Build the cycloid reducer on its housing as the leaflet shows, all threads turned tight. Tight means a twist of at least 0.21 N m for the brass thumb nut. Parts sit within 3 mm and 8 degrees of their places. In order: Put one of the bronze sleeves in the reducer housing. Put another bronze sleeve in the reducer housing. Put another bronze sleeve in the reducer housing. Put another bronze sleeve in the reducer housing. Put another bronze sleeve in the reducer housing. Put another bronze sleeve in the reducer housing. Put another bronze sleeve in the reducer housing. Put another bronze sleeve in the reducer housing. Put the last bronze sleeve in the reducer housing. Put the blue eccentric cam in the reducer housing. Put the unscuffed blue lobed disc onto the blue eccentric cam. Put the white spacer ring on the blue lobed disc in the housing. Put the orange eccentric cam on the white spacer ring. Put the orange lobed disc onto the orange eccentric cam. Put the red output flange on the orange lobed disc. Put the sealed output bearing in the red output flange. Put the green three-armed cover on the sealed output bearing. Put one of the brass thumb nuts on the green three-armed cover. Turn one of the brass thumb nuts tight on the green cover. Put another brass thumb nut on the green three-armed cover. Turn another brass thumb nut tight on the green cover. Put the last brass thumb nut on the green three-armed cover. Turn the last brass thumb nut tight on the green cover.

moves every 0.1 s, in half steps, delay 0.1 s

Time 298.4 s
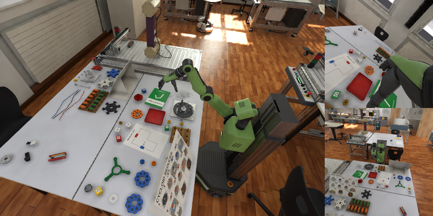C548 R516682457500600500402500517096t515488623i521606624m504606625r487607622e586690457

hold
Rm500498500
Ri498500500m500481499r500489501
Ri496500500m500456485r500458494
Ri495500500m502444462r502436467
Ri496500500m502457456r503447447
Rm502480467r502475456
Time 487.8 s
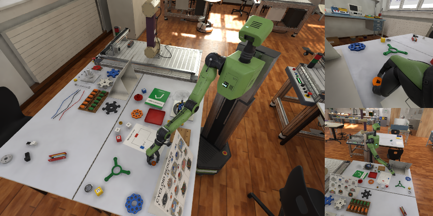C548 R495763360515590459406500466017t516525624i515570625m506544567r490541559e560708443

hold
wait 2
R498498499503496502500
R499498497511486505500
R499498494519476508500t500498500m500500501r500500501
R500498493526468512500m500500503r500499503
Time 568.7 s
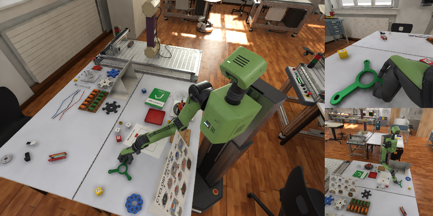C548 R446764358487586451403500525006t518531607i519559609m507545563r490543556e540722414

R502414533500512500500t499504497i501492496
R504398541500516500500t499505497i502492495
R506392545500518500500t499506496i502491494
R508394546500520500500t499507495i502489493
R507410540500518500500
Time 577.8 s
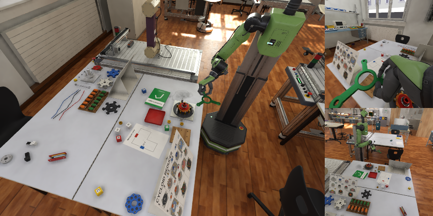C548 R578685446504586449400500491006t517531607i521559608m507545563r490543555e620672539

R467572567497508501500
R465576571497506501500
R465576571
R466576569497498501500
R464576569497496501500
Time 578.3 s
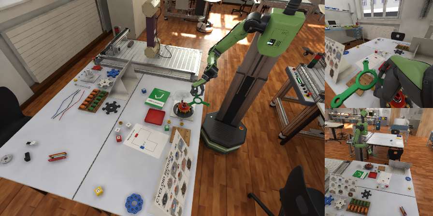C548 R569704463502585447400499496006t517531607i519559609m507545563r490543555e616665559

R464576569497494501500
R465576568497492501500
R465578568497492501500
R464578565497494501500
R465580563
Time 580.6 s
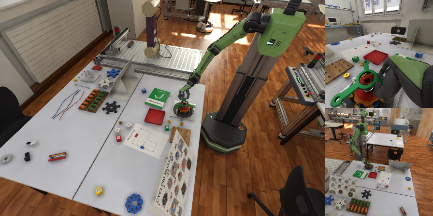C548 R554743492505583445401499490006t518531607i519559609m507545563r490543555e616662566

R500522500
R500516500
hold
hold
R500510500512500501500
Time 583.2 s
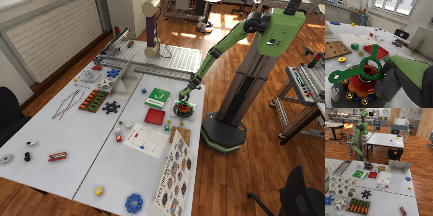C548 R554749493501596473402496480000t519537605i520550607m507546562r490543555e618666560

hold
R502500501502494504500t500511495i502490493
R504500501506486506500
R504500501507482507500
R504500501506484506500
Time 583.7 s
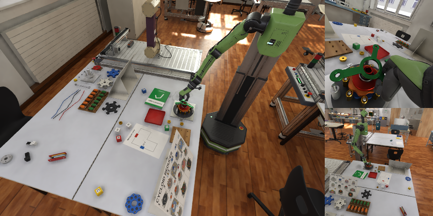C548 R555749493501597475403494476000t519538605i520549608m507546563r490543555e618665560

R503500499502490504500
hold
hold
R502500501499496502500
R502500501501492503500
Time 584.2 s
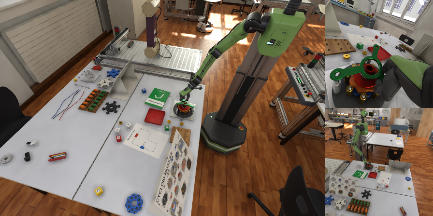C548 R555749493499597478405492468000t519538605i520549608m507546563r490543555e618665561

R502500501503494502500
R502500501506498502500
R502502501507498500500
R503502499507498500500
R500502500506500499500
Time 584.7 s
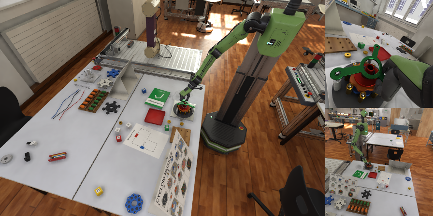C548 R555750494498598481407491465000t519538605i520549608m507546563r490543555e618665561

R500500500503500499500
hold
hold
Rt500506497i501495496
Rt499500500i500499500
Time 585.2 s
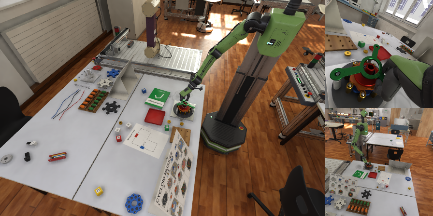C548 R555750494498599483407492465000t519537605i520549608m507546563r490543555e618666560

Rt500498500i500501500
R502500501t500497500i500503501
Rt500496501i500504500
Rt500493501i499512500m500500502r500499503
Rt497484500i497522498m500498507r500498506
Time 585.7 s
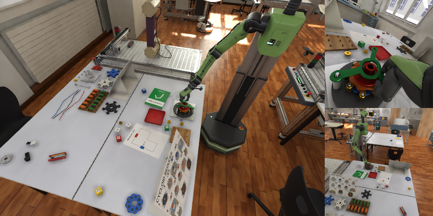C548 R555750494498599483407492464001t519533606i519553609m507545563r490543555e618666560

R501500498t497485501i497528496m500499506r500498508
Rt497489501i496523494m499499510r500498506
Rt499498500i499507499r500499505
Ri500496501
Ri500492503m500500501
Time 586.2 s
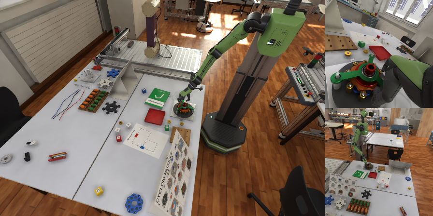C548 R555750494498599483407492464030t516518607i516582605m506544574r490540565e618666560

hold
Ri500498501
hold
R501500503
R499500504
R499500504
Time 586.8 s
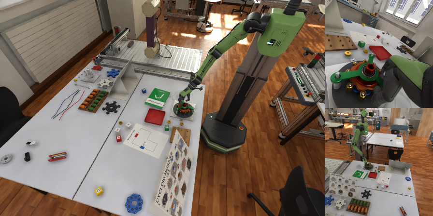C548 R555750494498599483407492464025t516519607i516575608m506544574r490540566e618666560

hold
hold
hold
R500484500500502500500
R501466498500504500500
R499452490503506499500
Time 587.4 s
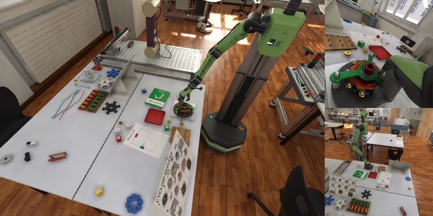C548 R555749494498599483407492465025t516519607i516575608m506544574r490540566e618665561

R498444477506510499500
R495434453506516499500
R493428435508518498500
R492426425508516498500
R492426422509512497500
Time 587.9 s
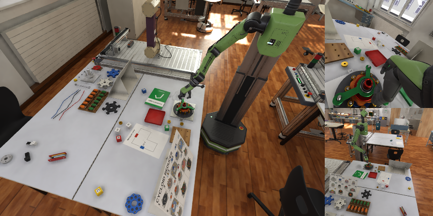C548 R554734486497599488403494475025t516519607i516575608m506544574r490540566e614664560

R492428422509508497500
R490428421509504497500
R490430421509498497500
R490432424509492497500
R493444435508490498500
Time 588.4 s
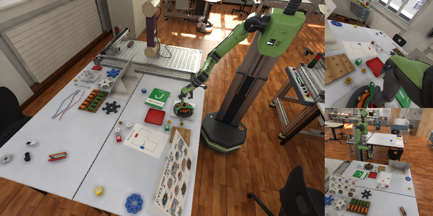C548 R552715467499600496402498480025t516519607i516575608m506544574r490540566e611667541

R494458451506490499500
R497476472
hold
hold
hold
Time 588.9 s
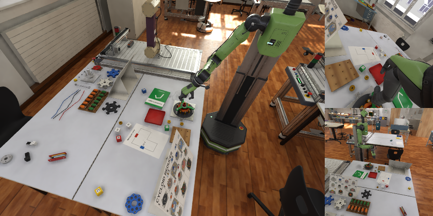C548 R551706456500600500403500474025t516519607i516575608m506544574r490540566e608667529

hold
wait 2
R499502502
hold
R502500501
hold
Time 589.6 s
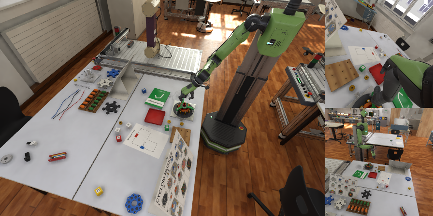C548 R551707457500600500403500475025t516519607i516575608m506544574r490540566e609667529

R500500500
R500508500e499508497
R500520500e499520497
R501536498e501536498
R501548498e501544498
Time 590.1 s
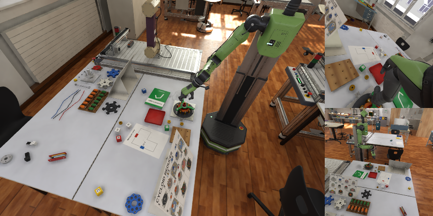C548 R551708457500600500403500475025t516519607i516575608m506544574r490540566e609669529

R501558498e503548499
R500556500e503548499
R500552500e500548500
R500546500e500546500
R500546500e500546500
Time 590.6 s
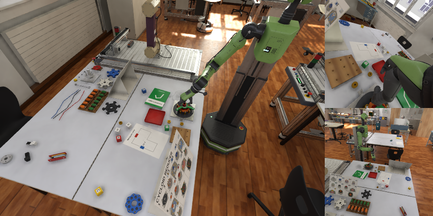C548 R551722456500600500403500474025t516519607i516575608m506544574r490540566e609681529

R501544498e500546500
R501546498e501546498
R501544498e500546500
R500536500e498544499
R500520500e497530501
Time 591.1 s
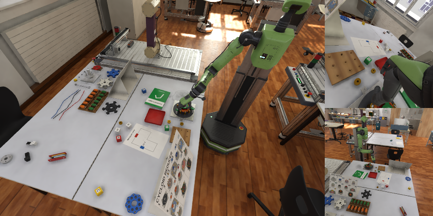C548 R551734456500600500403500474025t516519607i516575608m506544574r490540566e609693529

hold
hold
hold
hold
hold
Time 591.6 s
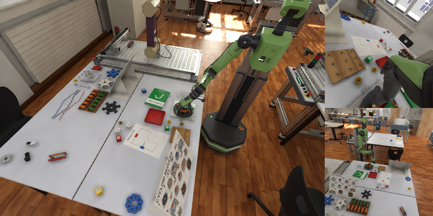C548 R551736456500600500403500475025t516519607i516575608m506544574r490540566e608697529

Rt500499501i500501502m500500501
Rt501495508i500507510m500501511
Rt502486515i501519516m499509532
Rt499475516i505526514m499538547
Rt500474509i506520507m500560539
Rt500483502i506508501m501547520
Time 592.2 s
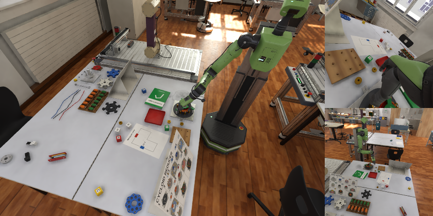C548 R551736456500600500403500475066t517500624i519600625m505562616r490540566e609697529

Rt499492498i504504499m501528502
Ri502503499m501511499
hold
R500508493500496500500t499512501i500488501m500490500
R499522480500490500500t499517501i500485501m500488500
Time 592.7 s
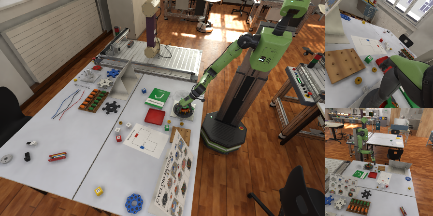C548 R551736456500600500403500474096t516488623i524606624m506605625r490540566e609697529

R495542463500482500500t499516501i500486500m500488500
R494560451500476500500t500513500i500489500m500488500
R494566448500476500500t500514500i500488500m500488500
R496560459500480500500t500514500i500487500m500488500
R497540476500488500500t500511500i500488500m500488500
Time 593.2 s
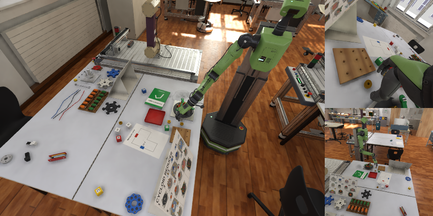C548 R549749446500600500409501458056t515512624i523583625m506584625r490540566e611698520

R498518492t500501500i500499500m500499500
R501504498t501507499i500497500m500496499r500500499
Rt500499500i500499500m500499500r500500501
Rt500506499i500494499m500494499r500500499
R500502500t500500501i500498500m500499501r500500501
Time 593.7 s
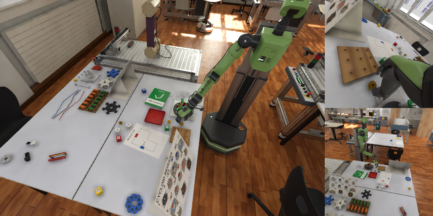C548 R549753444500600500411501455040t515521624i523575625m506576625r490540566e612698517

R500512500499498502500t500503500i500498500m500499500
R500524500499496502500t501510498i500496499m500496499r500501498
R503532499500496500500t500499500i501500500m500498500r500500501
R501530498500496500500i500501500
R500528500500496500500r500500501
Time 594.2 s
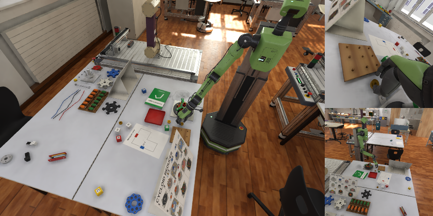C548 R550758444500600500412500453031t516526623i524571625m506572625r490540565e612698516

R500526500499496502500
R500518500
hold
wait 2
Rt500505500i500496500m500495500
hold
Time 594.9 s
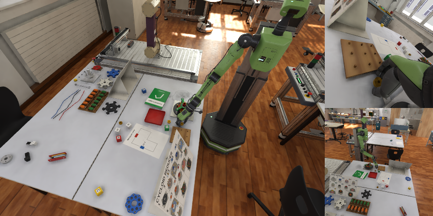C548 R549763444500600499413499451037t515521624i523573625m506573625r490541566e613698515

Rt500505500m500495500
Rt500504500i500496500m500495500
Rt500504500m500495500
Rt500504500i500496500m500495500
Rt500499500i500496501m500500499
Ri500496500m500501499
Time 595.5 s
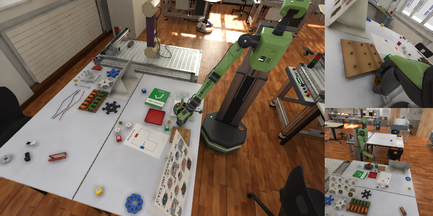C548 R549762444500600499413499451024t515527625i523566625m506566626r490541566e613698515

Ri500495500
Rt500503500i500499500m500499500
Rt500508498i500498499m500497499r500500499
Rr500500497
R503492502i500497499
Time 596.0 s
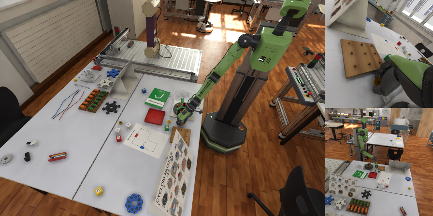C548 R549762444500600499413499451023t515526625i524563626m506566625r490541566e613698515

R507472507500504500500t501507499i499496499m500496499r500500497
R518450524500508500500t501508499r500500497
R537436546500510500500
R553434564500512500500t501509498i499496499r500500497
R564436574501512498500t501510497i499495498m500495498r500501497
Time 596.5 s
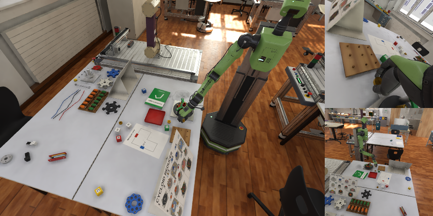C548 R553754449500600499411499455022t515528625i524563625m506566625r490541561e614700523

R566442578501512498500t501511497i499494498
R568450579501512498500m500494498r500501498
R565462576501508498500r500501498
R556480564
R539496543
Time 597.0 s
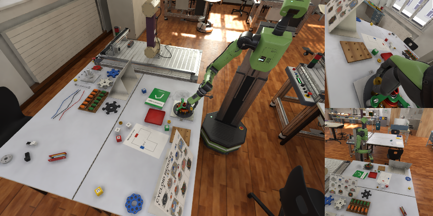C548 R569740468499600499407499464021t515528624i523563625m506565625r490542557e617699548

R520502520
hold
hold
hold
hold
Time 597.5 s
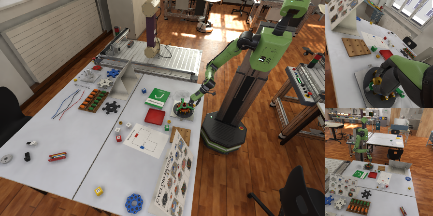C548 R574739474500600500407500464021t515528624i523563625m506565625r490542556e618698555

R501504498500498500500
R503508499500496500500
R502512501500494500500
R502516501
R500518500500496500500
